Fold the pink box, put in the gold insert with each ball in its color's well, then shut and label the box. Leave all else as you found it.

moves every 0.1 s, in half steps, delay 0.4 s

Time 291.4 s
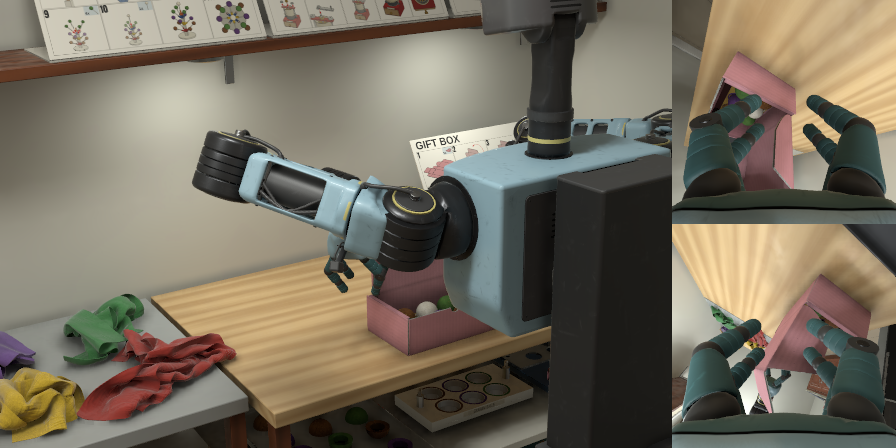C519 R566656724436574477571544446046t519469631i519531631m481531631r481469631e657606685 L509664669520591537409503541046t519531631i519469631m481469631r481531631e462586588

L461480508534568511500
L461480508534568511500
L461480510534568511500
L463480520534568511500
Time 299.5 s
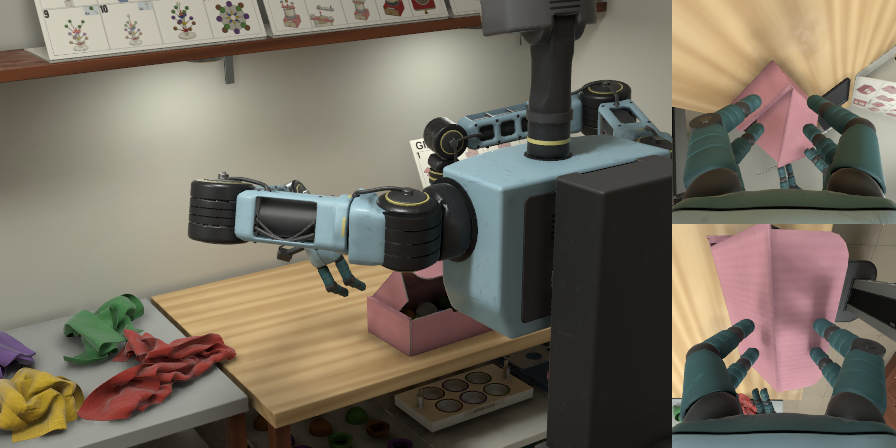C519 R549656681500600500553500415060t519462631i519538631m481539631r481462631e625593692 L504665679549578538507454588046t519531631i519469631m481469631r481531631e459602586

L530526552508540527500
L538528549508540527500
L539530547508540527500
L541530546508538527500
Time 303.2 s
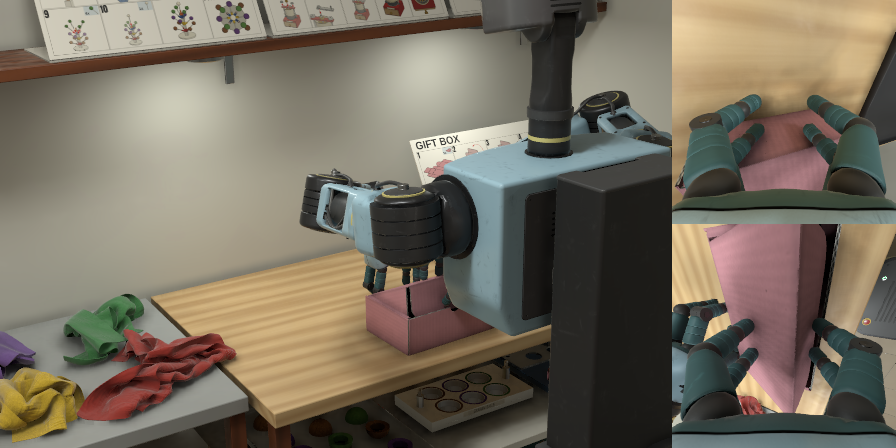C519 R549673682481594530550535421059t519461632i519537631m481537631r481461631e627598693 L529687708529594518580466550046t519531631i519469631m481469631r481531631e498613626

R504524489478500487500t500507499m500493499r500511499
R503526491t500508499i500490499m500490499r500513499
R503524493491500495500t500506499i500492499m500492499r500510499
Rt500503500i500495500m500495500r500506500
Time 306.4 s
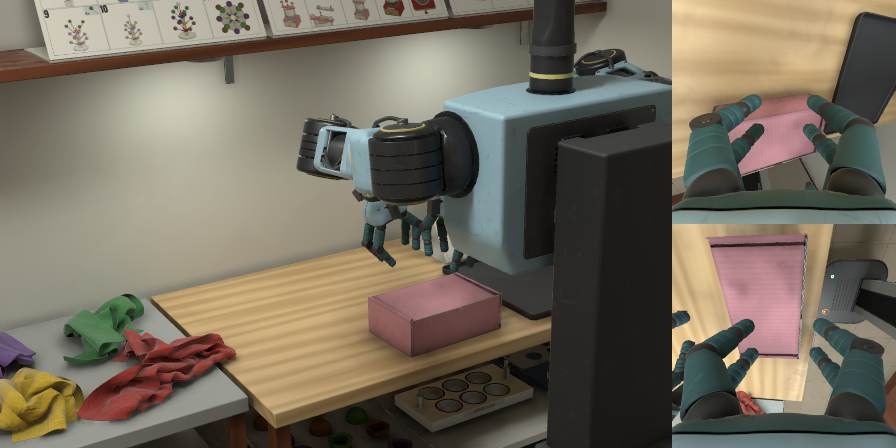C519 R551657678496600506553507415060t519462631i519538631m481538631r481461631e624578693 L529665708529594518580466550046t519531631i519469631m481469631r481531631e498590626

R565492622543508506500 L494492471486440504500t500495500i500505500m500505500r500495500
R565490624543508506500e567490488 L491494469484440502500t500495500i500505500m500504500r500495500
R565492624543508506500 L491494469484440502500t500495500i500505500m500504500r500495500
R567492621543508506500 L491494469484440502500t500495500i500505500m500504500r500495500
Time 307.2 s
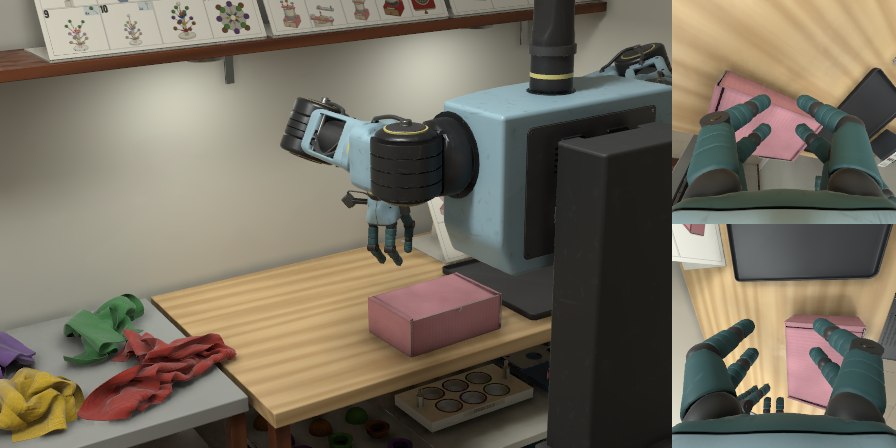C519 R568655711492591541545540421060t519462631i519538631m481538631r481462631e642576691 L527663701516597517543477587024t519520631i519479631m481478631r481521631e492583625

R625510566529504508500t500504500i500496500m500496500r500504500 L492494471486440504500t500495500i500505500m500504500r500495500e510476502
R637514550525504506500t500508498i500488497m500488497r500512497 L490494471484440504500t500495500i500505500m500504500r500495500
R643518533521502507500t500504500i500495500m500495500r500504500 L492492471484440502500t500495500i500505500m500504500r500495500
R640518519517502506500t500502500i500496499m500495499r500504500 L492494471484442502500t500495500i500505500m500504500r500495500
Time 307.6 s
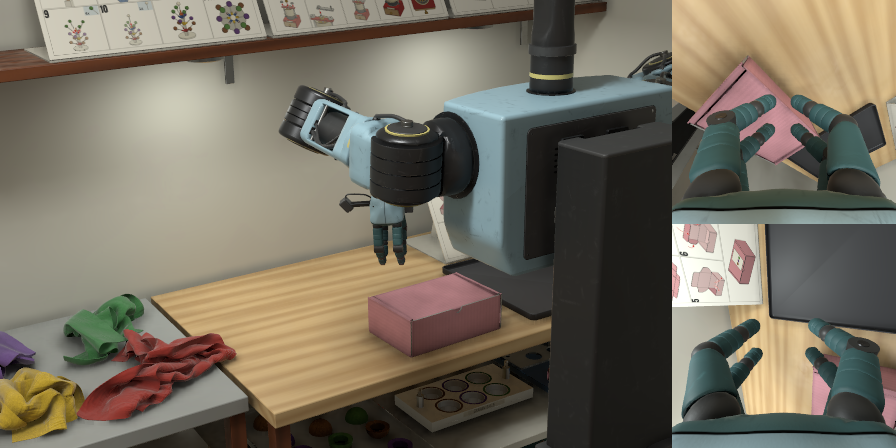C519 R581654730491579560540558429044t519470631i519531631m481531631r481469631e654578687 L526663697508599513511486598012t519514631i519485631m481482631r481515631e493578625

R617516509t500511497i500482494m500482494r500517495 L492494475488452502500t500496500i500505500m500504500r500495500
R592510504508500501500t500499500i500500501m500500501r500500501 L493496481490464503500i500505500m500504500r500495500
R565506504504500501500t500497502i500505502m500505502 L494498485494474503500i500504500m500504500r500497500
R553506504t500494502i500509503 L494498489494478501500m500504500
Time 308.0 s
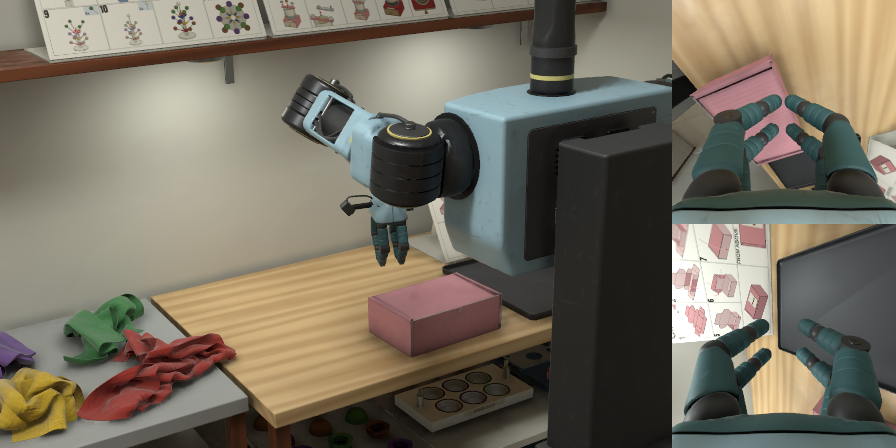C519 R603657739488570570536569437028t519477630i519522630m481522630r481477630e671582676 L524662693503600507478494597001t519507631i519491631m481487631r481509631e494574625

R549504503503500504500t500498501m500505501e527526453 L496498488494480501500m500505500e500502502
R563506501503500504500e533540436 L499496490496482501500m500503500e507500505
R589510503507500505500e541560407 L499498492t500495498i500508497m500505498r500494498
R615522501509500507500e536572389 L499498494498494500500
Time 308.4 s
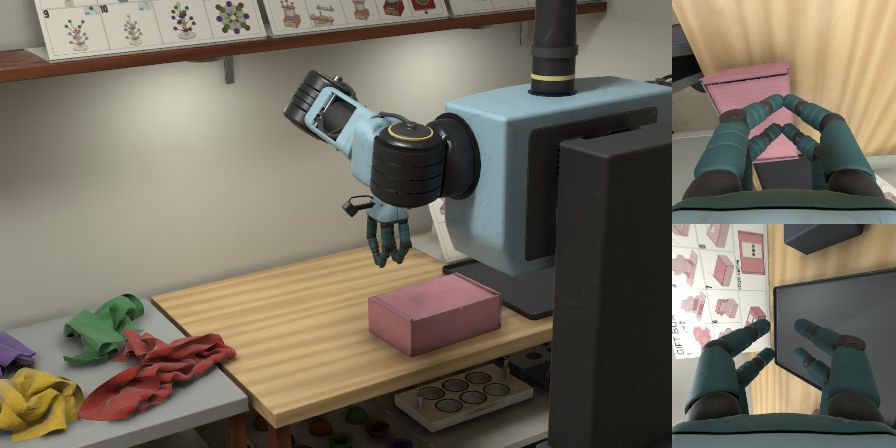C519 R617659740487567573536572440023t519479630i519518630m481518630r481481630e681585664 L523661690501600503459498591000t519506632i519493632m481490631r481505631e494573625

R634526502513500506500e528562391
R642526505513500506500e520538408 L499498496m500504498
R647524506513502506500e513522427
R649522508511502506500e508510448 Lt500496498i500506497
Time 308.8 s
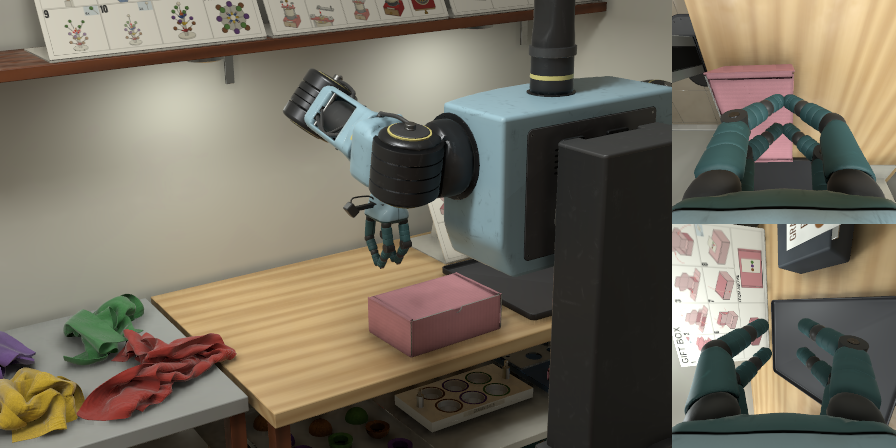C519 R630660742486565574534574442029t519477631i519522631m481523631r481477631e687590655 L523661689500600500450500587000t519506632i519494632m481492631r481505631e495572625

R649522508511502506500e505502467 Lm500504498
R632516506511502504500
R589508503 Lr500495497
hold
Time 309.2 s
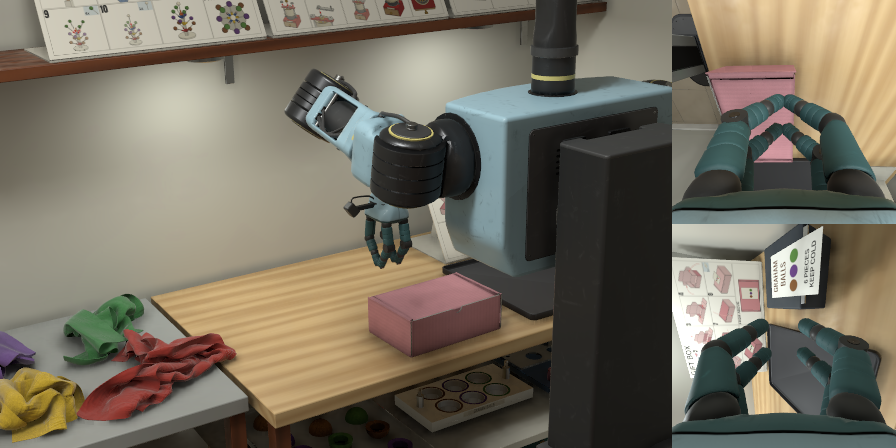C519 R653664743484560578531578446029t519477631i519523631m481523631r481477631e691597639 L523661689500600499449501586000t519506632i519494632m481492631r481505631e495573625

R512498498
Lt500497498i500506497
hold
Li500505497r500496498
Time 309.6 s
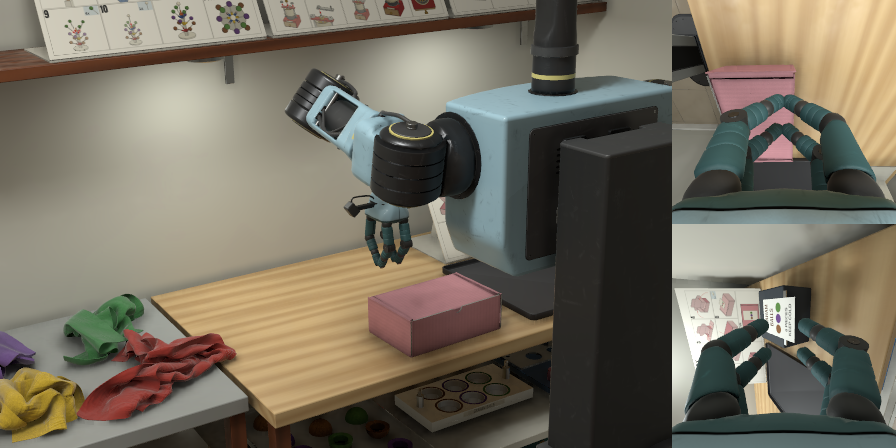C519 R672667744482556581529582450029t519477631i519523631m481523631r481477631e692596635 L523661689500600499449501586000t519506631i519494632m481492631r481504631e495573625

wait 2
Lt500497499
Re497514494
Re497522490 Lt500498499
Re494532487
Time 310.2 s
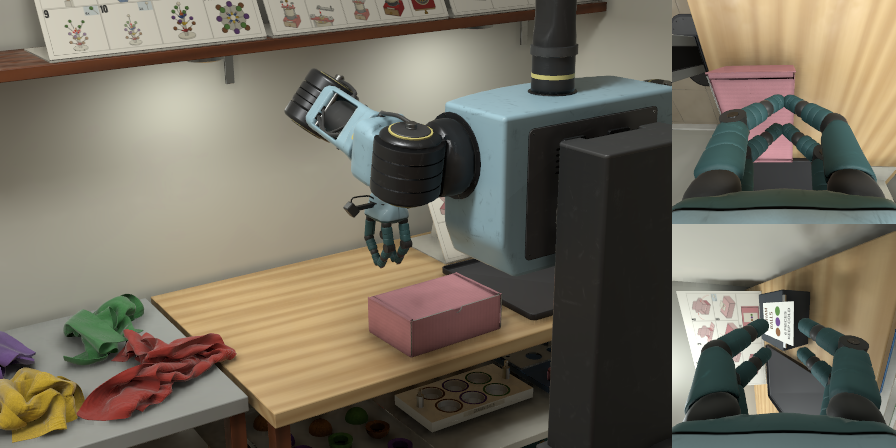C519 R673667744483555581529582450029t519477631i519523631m481523631r481477631e692596635 L523661689500600499449501586000t519506631i519494631m481492631r481505631e495573625

R499500496e491538481 Li500504498
R498500498e487548480 Lm500503498
R497514507e480558489 Lr500496498
R492532515e449612485
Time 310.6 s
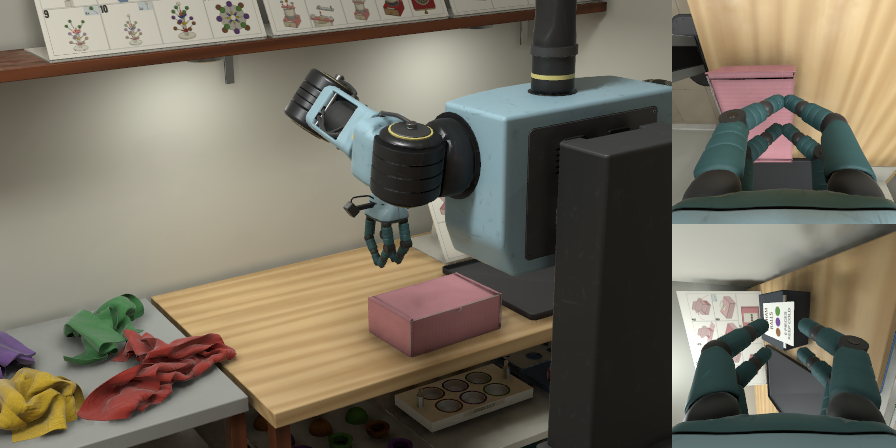C519 R673667745483555582529582450029t519477631i519523631m481523631r481477631e692598634 L523661689500600499449501586000t519506631i519494631m481492631r481505631e495573625

R482550527e416650493
R471560535500498502500e394658508
R461556538500496502500e395626528
R463542538e415584537
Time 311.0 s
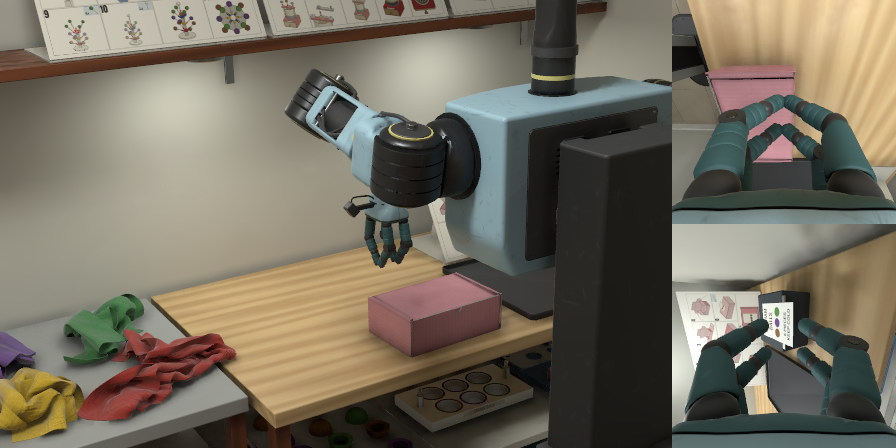C519 R673669745483555582529582450029t519477631i519523631m481523631r481477631e690605630 L523661689500600499449501586000t519506631i519494631m481491631r481504631e495573625

R469524535e433554538
R475512534e447536538 Lt500498499
R480504529e460524532
hold
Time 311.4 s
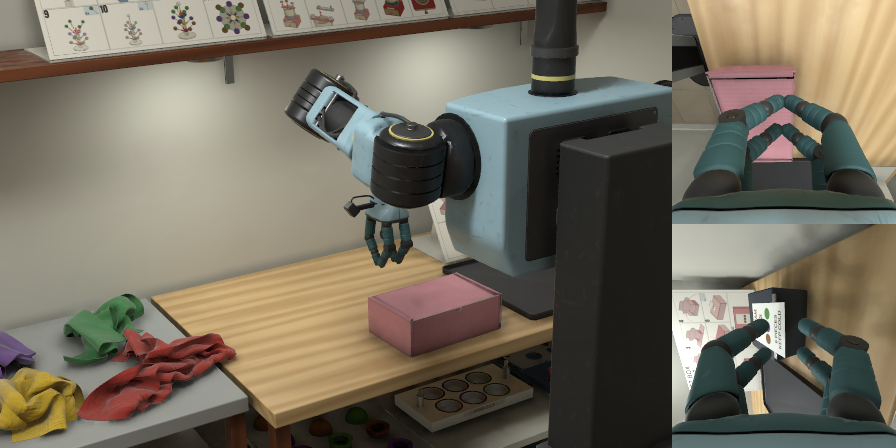C519 R670677751482555581528582451029t519477631i519523631m481523631r481477631e676627631 L523661689500600499449501586000t519506631i519494631m481491630r481504631e495573625

hold
Lr500497498
R500498498t500505500i500495500m500495500r500505500
hold
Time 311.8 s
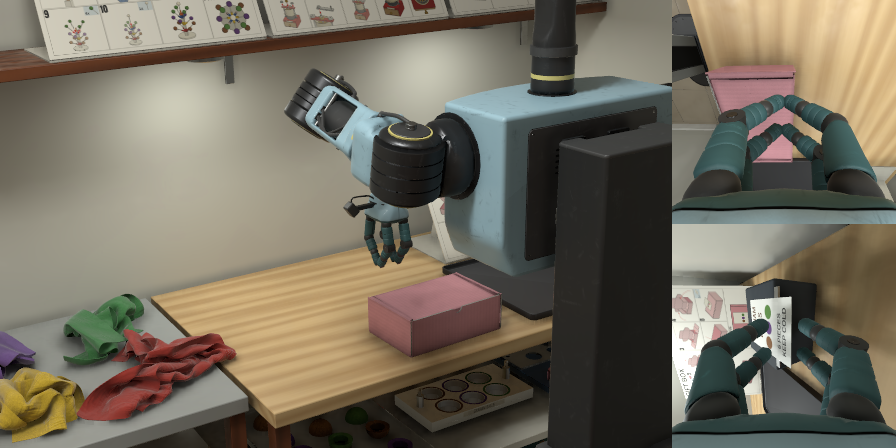C519 R666680757482555581529582451029t519477631i519523631m481523631r481477631e667635637 L523661689500600499449501586000t519506631i519494631m481491630r481504631e495573625

Rt500506500i500495500m500495500r500505500
Rt500506500i500495500m500495500r500505500
Rt500506500i500495500m500495500r500505500 Li500503498
Rt500506500i500495500m500495500r500505500
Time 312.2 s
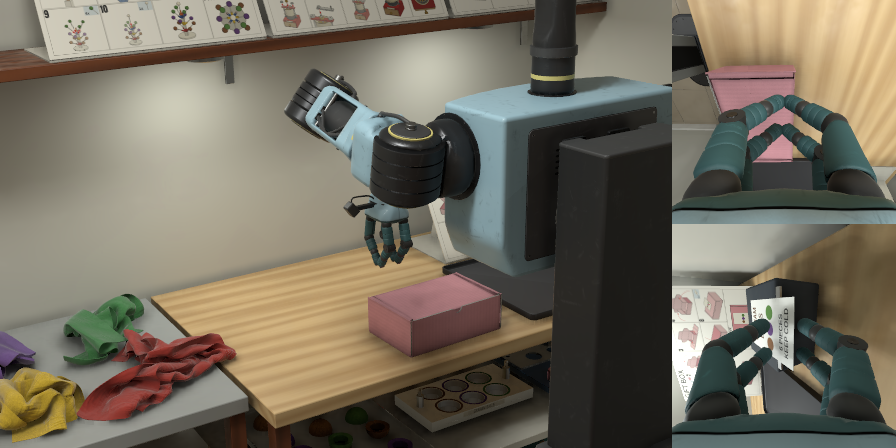C519 R665680758482555581529582451025t519479631i519521631m481521631r481479631e665636638 L523661689500600499449501586000t519507631i519494631m481491630r481505630e495573625

Rt500506500i500495500m500495500r500505500
Rt500506500i500495500m500495500r500505500 Lt500499499
Rt500506500i500495500m500495500r500501500
Rt500505500i500499500m500495500
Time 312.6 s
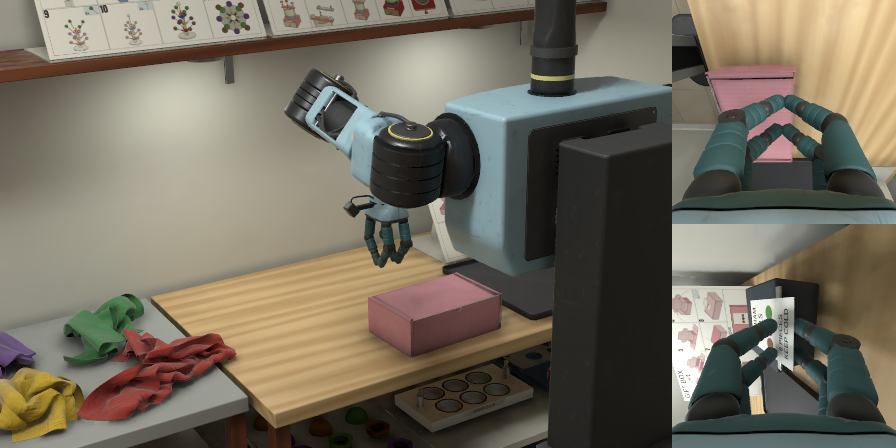C519 R665680758482555581529582451012t519487631i519515631m481515631r481485631e665636638 L523661689500600499449501586000t519506631i519493631m481491630r481505630e495573625

Rt500501500m500495500 Lt500498499
Rt500504498i500494498m500496498r500506498
Rt500509495i500484493m500489494r500515494
Rt500515492i500476488m500482489r500523489
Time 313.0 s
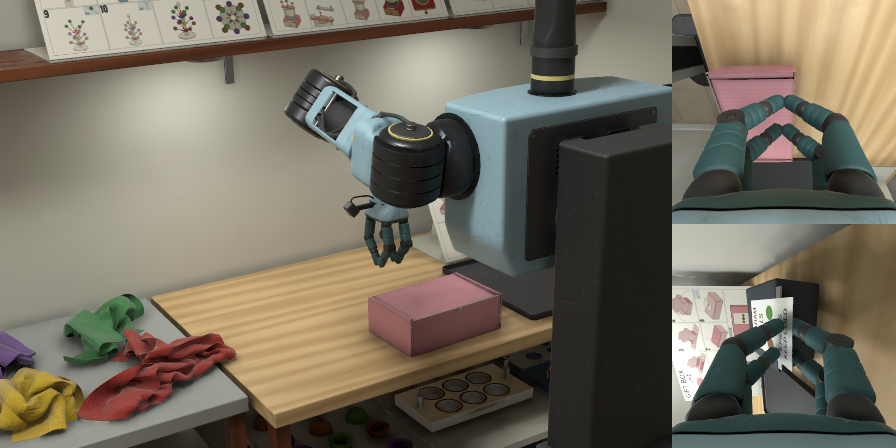C519 R665680758482555581529582451001t519493632i519511632m481509631r481487632e665636638 L523661689500600499449501586000t519507630i519493630m481491630r481505630e495573625

Rt500516491i500476486m500480488r500524487
Ri500477487m500482489 Li500504499
R499500496
R501486496r500522488
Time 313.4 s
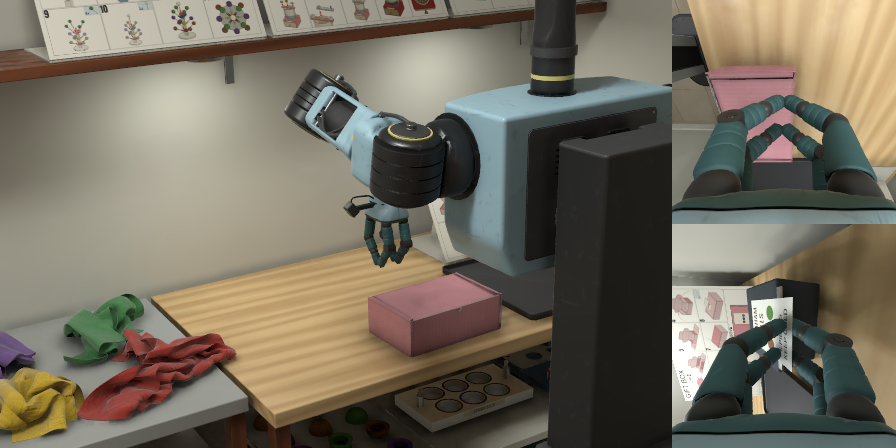C519 R665680758482555582529582451000t519495631i519509631m481505630r481489631e665636638 L523661689500600499449501586000t519507630i519493630m481491630r481505630e495573625

R501466494e521484495
R501446494498500498500e535474493
R503428493498500498500i500479488r500519490e546462495
R501412494495500497500m500480488r500516491e555450500
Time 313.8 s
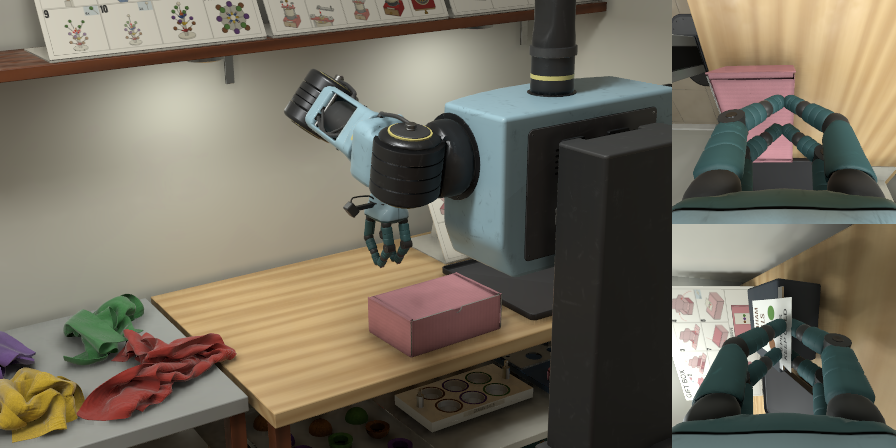C519 R665680758482555582529582451000t519496630i519508631m481504629r481491631e665636638 L523661689500600499449501586000t519507630i519494631m481491630r481505630e495573625

R501404494493500495500e561436505
R499398494489500494500e562428509
R495400495489500494500e552434512
R457424486489500496500e540444512
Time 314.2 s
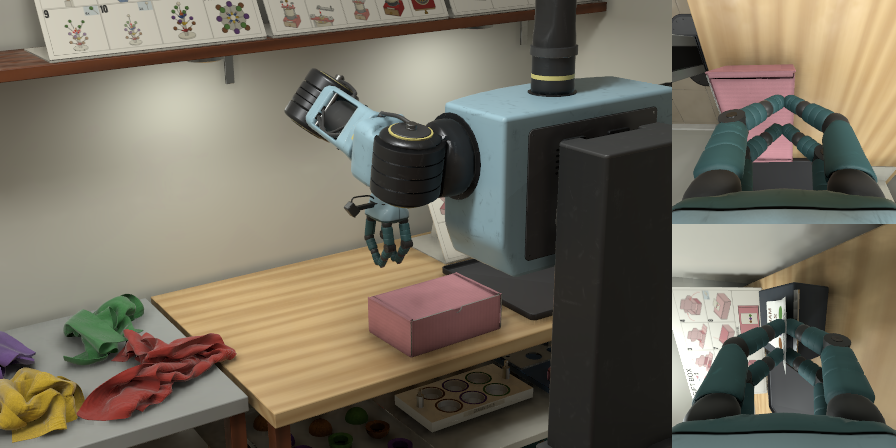C519 R666672757483556581529581450000t518496630i519506630m481505629r481494630e670632636 L523661689500600499449501586000t519507630i519494631m481491630r481505630e495573625

R414454477491498495500
R382478471493500495500e528446522
R370490469493500495500e544386552
R363496466493500497500e545348580
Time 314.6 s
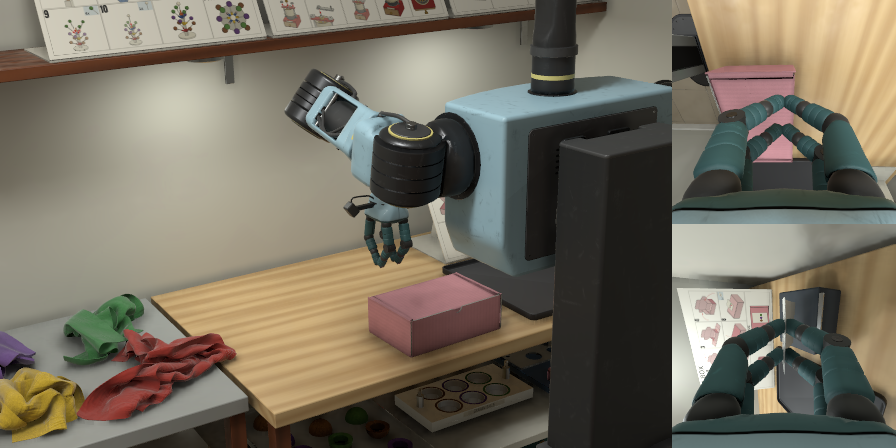C519 R666656757485561578532578446000t518496630i519506630m481505629r481494630e679622637 L523661689500600499449501586000t519507630i519494631m481491630r481505630e495573625

R355502463491498497500e522344604
R348506460492498499500e487368617
R349502462491498497500e460386623
R351500462491498497500e436402623
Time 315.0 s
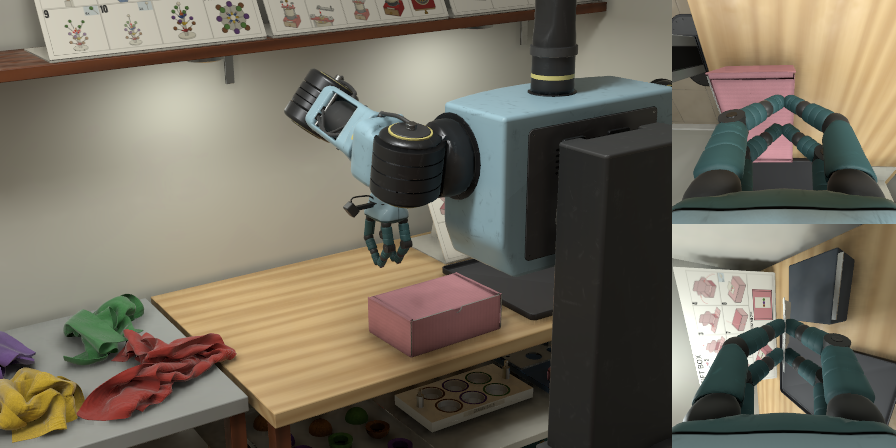C519 R651652754487564576534575443000t518496630i519506630m481505629r481494630e684613640 L523661689500600499449501586000t519507630i519494631m481491630r481505630e495573625

R353500464491500497500e421424619 Le500504502
R355500461491500497500e411450609
R352500456491498497500e406476597
R354500447491498497500e402490586
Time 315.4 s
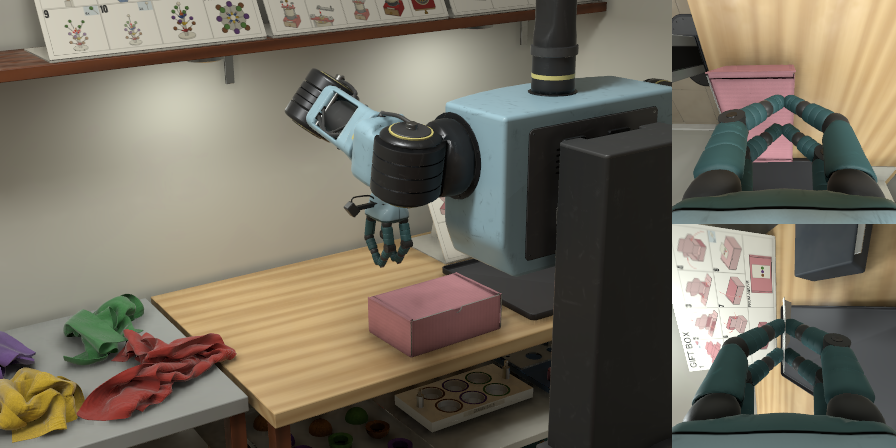C519 R625653747488567573536571440000t518496630i519506630m481505629r481494630e686590657 L523661689500600499449501586000t519507630i519494631m481491630r481505630e495573625

R361498438
R372500430494498499500
R385500424496496499500m500481490
R401500418 Li500503499
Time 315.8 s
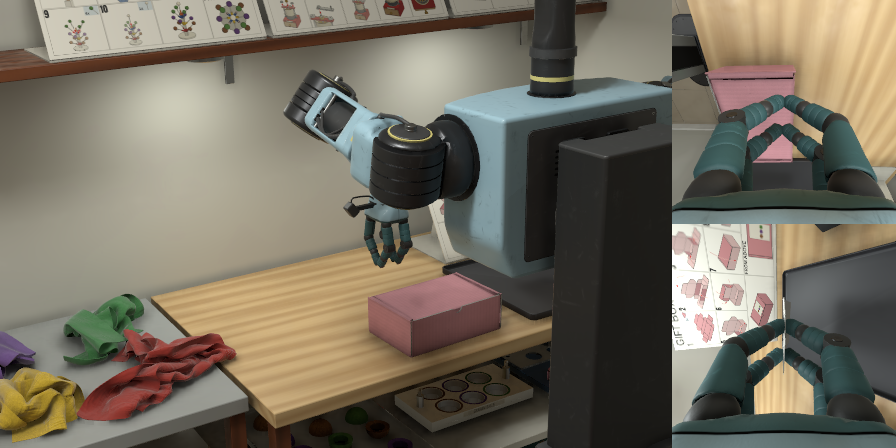C519 R601653742490571570538568437000t518496630i519506630m481504629r481493630e672580675 L523661689500600499449501586000t519507630i519494631m481491630r481505630e495573625

R412498414498496498500e414500533
R421500409498496500500e419500528
R427498404e421500524 Lt500499499i500503498
R432498399500496500500e418506520
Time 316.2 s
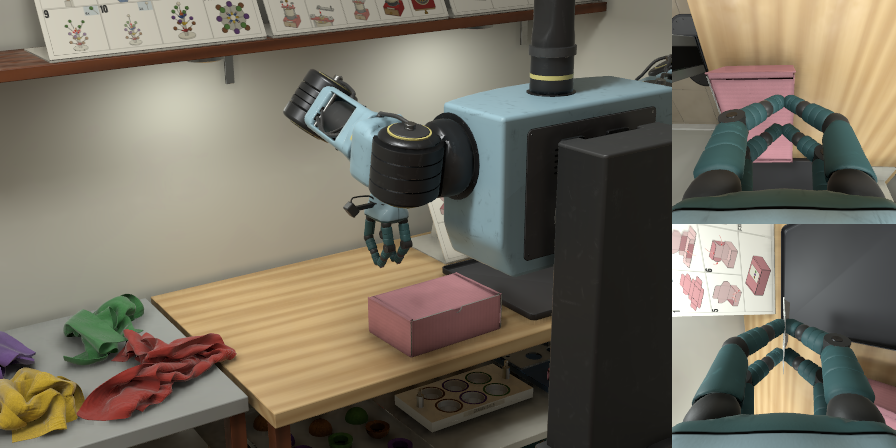C519 R581653731490573568539565435000t518496630i519506630m481504629r481493630e657580686 L523661689500600499449501586000t519507630i519494631m481491630r481505630e495573625

R436500396500494500500e416510517
R436500396e407508512
R436500396500494500500e400504509 Lt500498500
R436500396e395508502 Lt500502501i500498501m500501501r500502501
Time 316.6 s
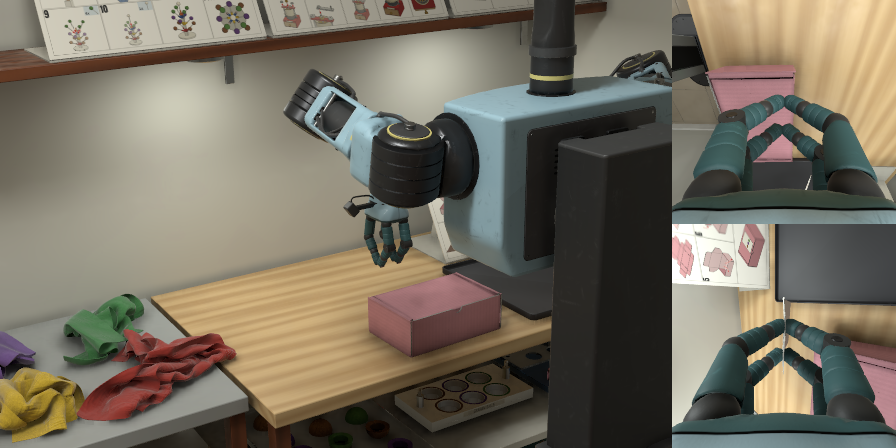C519 R568653716489574567540565435000t519496630i519506630m481504629r481493630e644580691 L523661689500600499449501586000t519507630i519494630m481491630r481505630e495573625

R438500398500496500500e398516495
R451500418e424516495 Lt500501501
Re455512495 Lt500499500i500500501m500503500
Lt500498500i500501500r500499500
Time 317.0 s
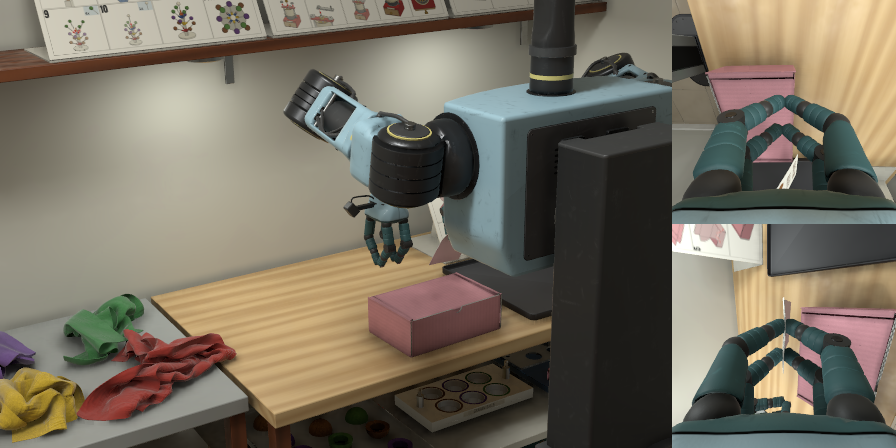C519 R557654700487573567542565437000t519496630i519506630m481504629r481493630e629581693 L523661689500600499449501586000t519507630i519494630m481491630r481505630e495573625

Lt500495497i500509495m500510495r500490495
Lt500485491i500524485m500525484r500475484
R500500498500498500500 Lt500479486i500532475m500533474r500466474
Lt500486492i500523485m500525483r500475483
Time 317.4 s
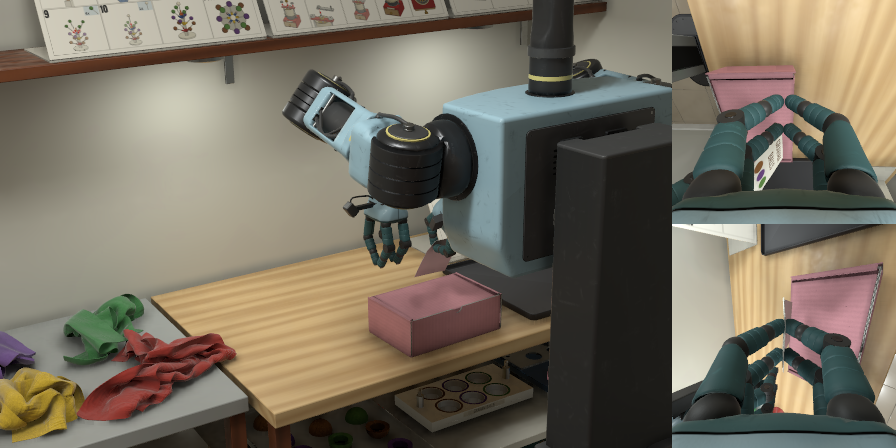C519 R550654688486573566543565437000t519496630i519506630m481504629r481493630e615583692 L523661689500600499449501586000t519508631i519492631m481492632r481507631e495573625

R499498496 Lt500493496i500514492m500515491r500484490
R501504496 L505506495t500500499i500504498m500505497r500494497
R503522495 L523528490502496500500t500503501i500499500m500500499r500499499
R505544493 L538544486i500498500r500499499
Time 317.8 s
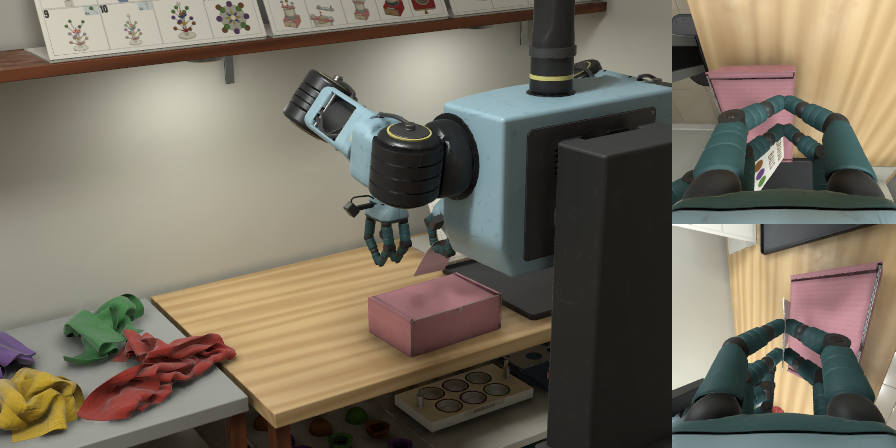C519 R550654688486574566543565437000t519496630i519506630m481504629r481493630e615583692 L523661689500600499449501586000t519505629i519495629m481495630r481505630e495573625

R506556489 L534540487i500499500m500501499r500499499
R508558487 L521522491500498500500t500494497i500509495m500511494r500489494
R511554482 Lt500484491i500524484m500525483r500475483
R513550480 Lt500478485i500532475m500533473r500468473
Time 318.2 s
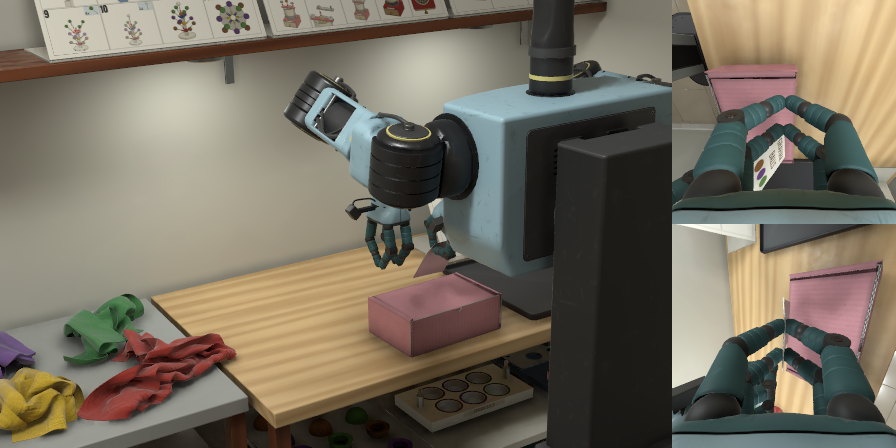C519 R550656687486573566543565437000t519496630i519506630m481504629r481493630e614584692 L525663688500600500449500586000t519508629i519494629m481493630r481506630e495573626

R513544478 Lt500485491i500523484m500524482r500476482
R513540480e487518494 Lt500492496i500514491m500516490r500485490
R511536482e489518494 Lt500499499i500505497m500506496r500494496
R510532484 Lt500504502i500496502m500497501r500503501
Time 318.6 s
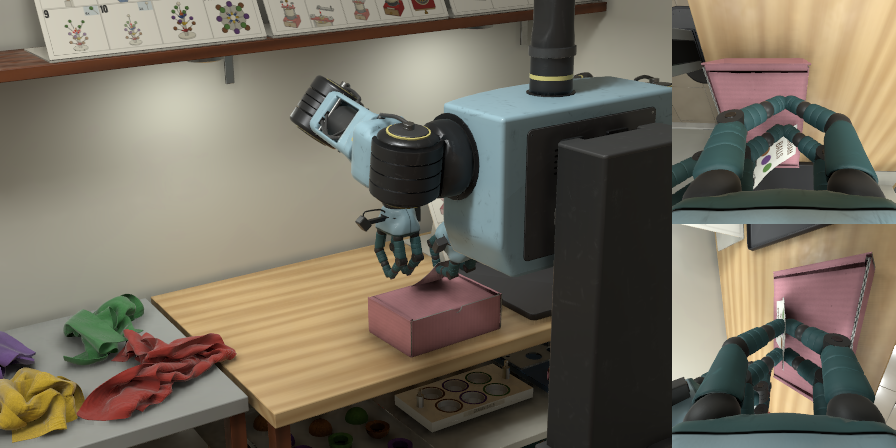C519 R551665686486574566543565437000t519496630i519506630m481504629r481493630e613589691 L528668687500600500448500585000t519506628i519496628m481494629r481504629e497576627

R506522487
Li500497501
R501502496 Lt500494497i500509495m500509495r500491495
Lt500483490i500524484m500524484r500476484
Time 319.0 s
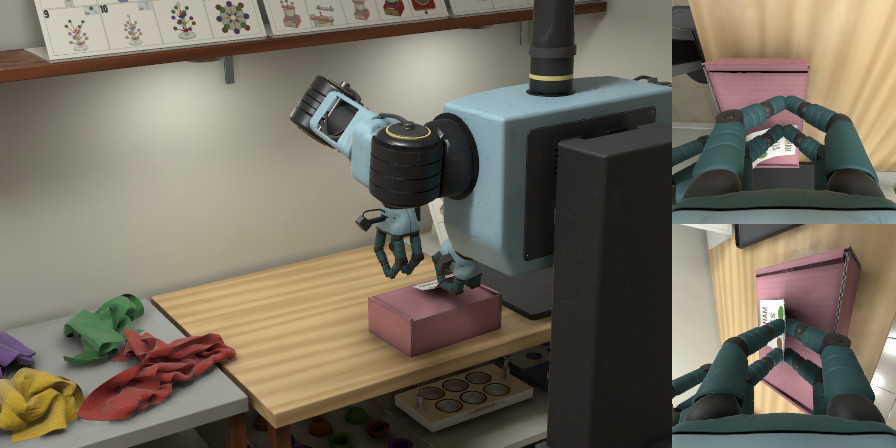C519 R553672683486573566543565438000t519496630i519506630m481504629r481493630e611593690 L528667687500600500448500585000t519508628i519495628m481494628r481506628e497575627

Lt500477485i500532475m500532474r500468474
Lt500482489i500525481m500526480r500474480
Lt500489494i500517489m500518488r500482488
Lt500496498i500508495m500509495r500491495
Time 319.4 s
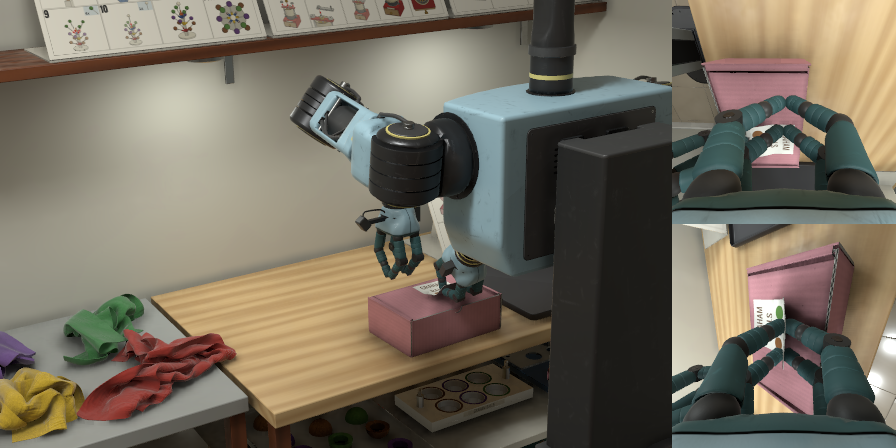C519 R554674682486574566543565437000t519496630i519506630m481504629r481493630e610595690 L528668687500600500448500585000t519508628i519495628m481494628r481505628e498575627

Rt500516491i500479488m500482489r500516492 L499500496t500502501i500499500m500499500r500501500
Lt500504502i500495502m500496502r500504502
Lt500504502
Lt500501501i500499501m500500501r500500501
Lt500489494i500516491m500517491r500483490
Lt500478487i500530479m500531479r500469478
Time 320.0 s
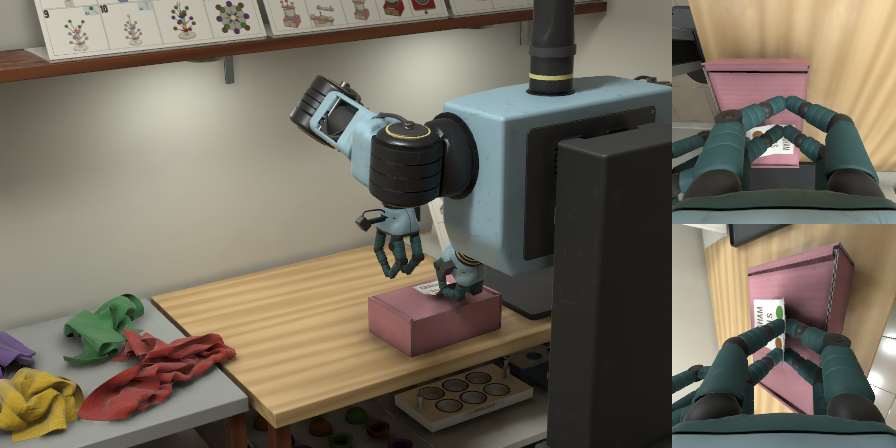C519 R554674682486574566543565437000t518496630i519506630m481504629r481493630e611595690 L528668687500600500448500585000t519508628i519495627m481493627r481506628e498575627

Lt500479487i500529478m500530477r500470476
Lt500486493i500520487m500522485r500478485
Lt500493496i500511493m500513492r500487492
Lt500499500i500502499m500504498r500496498
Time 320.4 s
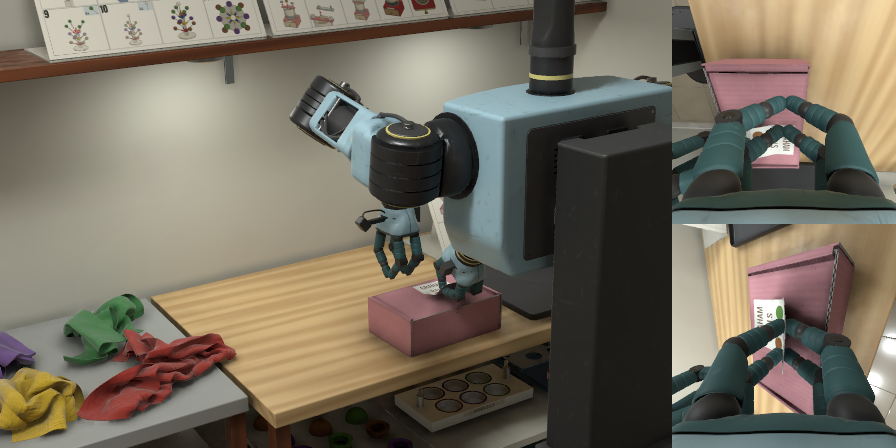C519 R554674682486574566543565437000t518496630i519506630m481504629r481493630e611595690 L528668687500600500448500585000t519507628i519496627m481494627r481505627e497575627

Lt500504502i500494503m500496502r500504502
Lt500504502
hold
Lt500493497i500510495m500511495r500489495
Lt500481490i500525483m500526483r500474483
Lt500476485i500533475m500533474r500467474
Lt500483490i500524483m500526481r500474481
Lt500489495i500516490m500518489r500482489
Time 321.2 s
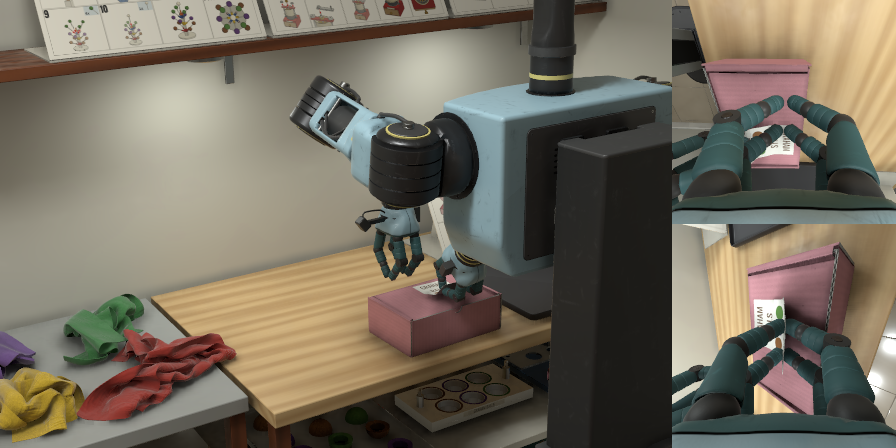C519 R554674682486574566544565437000t518496630i519506630m481504629r481493630e611595690 L528668687500600500448500585003t519511630i519492629m481491629r481508629e497575627

Lt500496498i500507496m500509495r500491495
Lt500502501i500498501m500499500r500501500
Lt500504502i500495503m500496502r500504502
hold
Lt500499500i500501500m500502499r500498499
Lt500487493i500518489m500519489r500481489
Lt500477486i500531477m500531477r500469477
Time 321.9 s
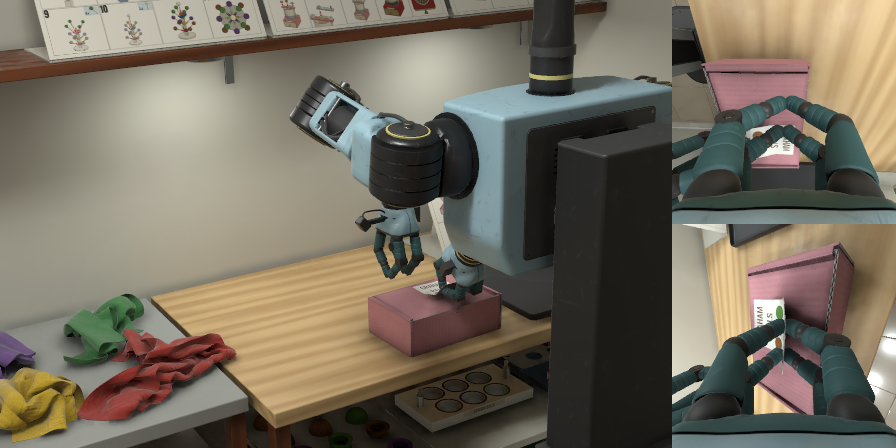C519 R554674682486574566544565437000t518496630i519506630m481504629r481493630e611595690 L528668687500600500448500585000t519509629i519495627m481493628r481506628e497575627

Lt500479487i500529478m500530477r500470477
L504500501t500486492i500521486m500522485r500478485
R496500499 L533504519t500493496i500512493m500513492r500487492
R494500499e498500500 L567508540t500499500i500503499m500504498r500496498e564552525
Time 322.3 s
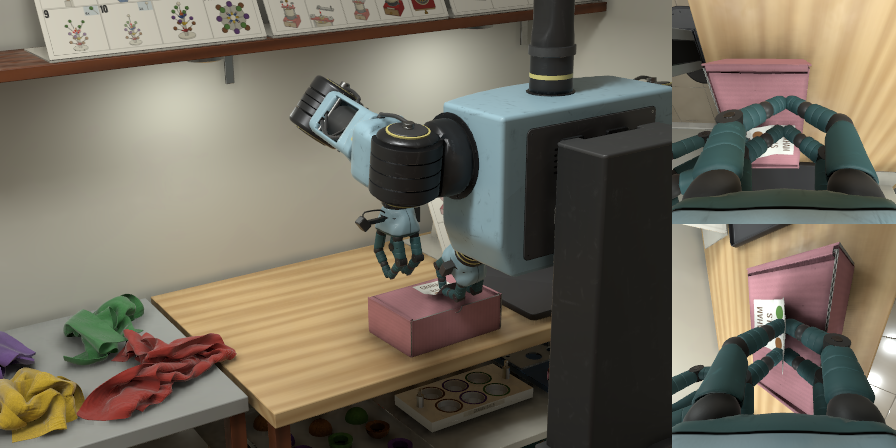C519 R554674682486574566544565437000t518496630i519506630m481504629r481493630e611595690 L528668687500600500448500585000t519507628i519496627m481494627r481505627e497575627

L591516555t500504502i500495502m500496502r500504502e593576528
R496498501 L594524559t500504502i500495502e613586523
L569538540502498500500e595584514
L542548522t500491496i500513494m500514493r500486493e571574501
L517546506t500480489i500527482m500529481r500472481
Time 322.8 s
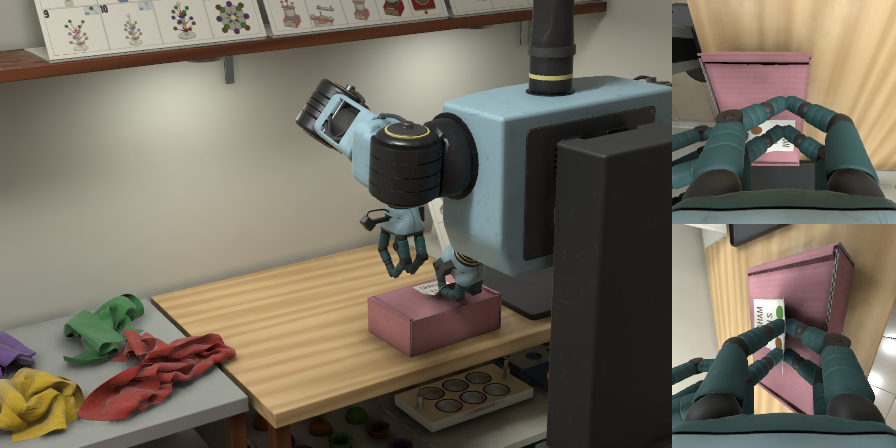C519 R553674682486574566544565437000t519496630i519506630m481504629r481493630e610595690 L532668690500600500448501585000t519508628i519496627m481494627r481505627e501578629

Rt500512493i500484491m500487493r500513494 L504538497t500477485i500531475m500532474r500468474
R497496496t500504498i500494497m500495498r500504498 L499524496502500502500t500484491i500522484m500524483r500476483
R498494498t500499500i500501500m500501500r500499500 Lt500491495i500514491m500516490r500484490
R498490500t500497500i500503500m500503500r500497500 Lt500497499i500505497m500507496r500493496
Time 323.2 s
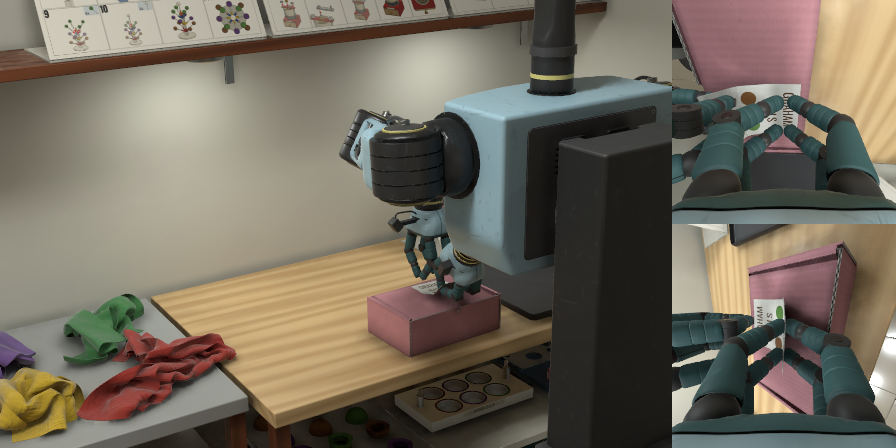C519 R553674682486574566543565437000t519496630i519506630m481504629r481493630e610595690 L544673698501600499447501585000t519509629i519494628m481493628r481506628e517591631

R498490502t500495500i500505500m500505500r500495500 Lt500504502i500496502m500497501r500503501
Rt500489500i500510500m500510500r500491500 Lt500494498i500510495m500512494r500489494
R498496500t500492501i500511501m500508501r500494501 Lt500484492i500524484m500526483r500475483
Ri500510501r500497501 Lt500479487i500531476m500533475r500468475
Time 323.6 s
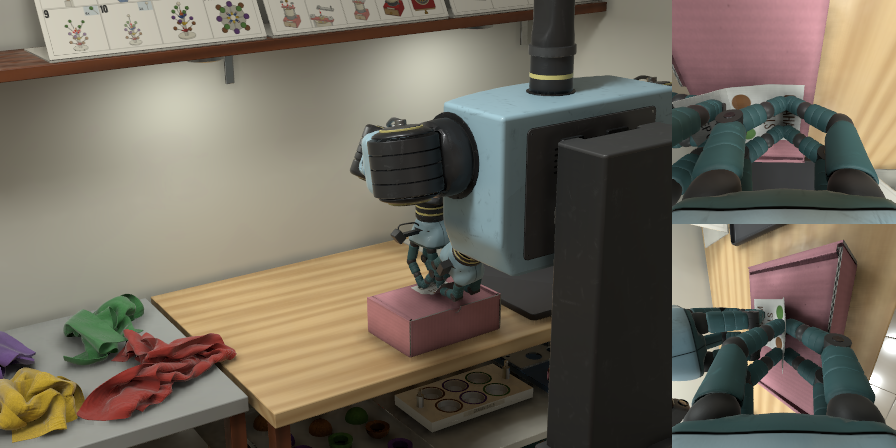C519 R553673682486574566543565437000t518495630i519507630m481505630r481491630e610595690 L545678698500600500447500585000t519507627i519497627m481494627r481505627e520596631

Ri500507501r500497501 Li500531477r500468476
Lt500479488i500531477m500533476r500468476
Ri500502500m500501500 Lr500467476
Rr500496501 Li500532477m500534476
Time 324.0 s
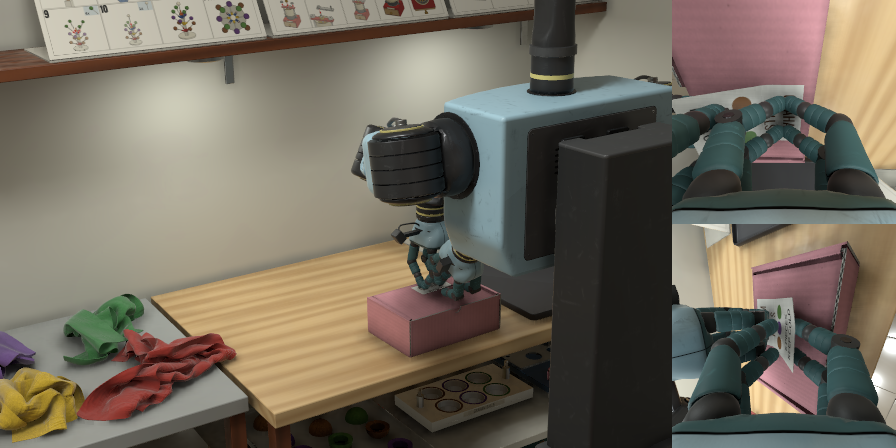C519 R552672683485574566544565437014t519485631i519516630m481513630r481486630e610594690 L545678698500600500447500585000t519506627i519496627m481494627r481505627e520596631

Ri500499500 Lt500478487i500532476r500466475
hold
Ri500498500r500497501 Lm500535474
Ri500498500
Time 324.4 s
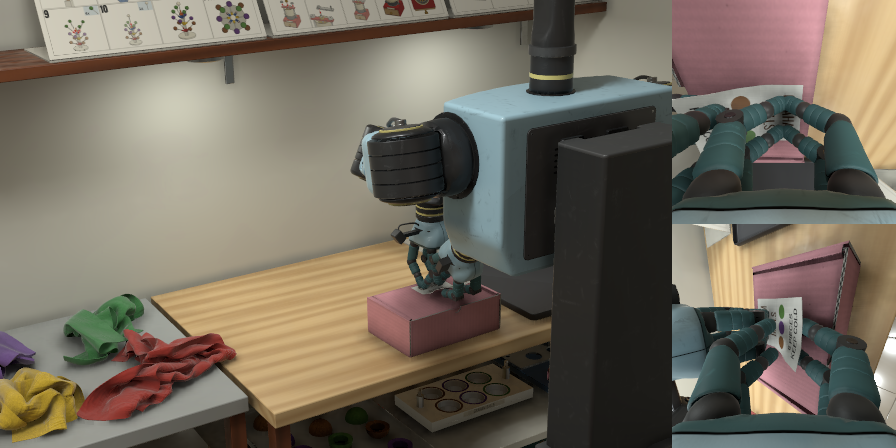C519 R552672683485574566544565438020t519484631i519521631m481515631r481486631e610594690 L545678698500600500447500585000t519505628i519496627m481495628r481504628e520596631

Ri500498500 Li500532476r500465474
R505498491498500498500i500498500 Lt500477486i500533475
R511496482495500497500 L499506496m500536473r500465473
R518494473493500495500 Lm500536473r500465473
